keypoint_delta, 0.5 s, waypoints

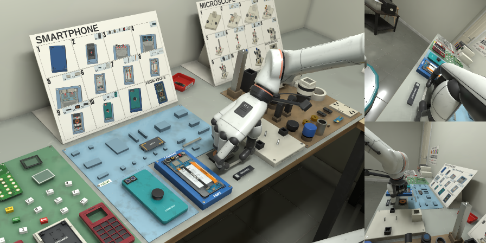R 220 730 871, 0 100 -1, -76 0 -65, 27, tips 23 33 156, 23 100 157, 9 63 94, -14 59 83, -31 58 76. Base. Camera 740, 6 57 82, 99 -11 0

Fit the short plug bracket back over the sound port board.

R468466448490499492512500510t501506497i501494497m500501496r500501496l500501497 B500500500
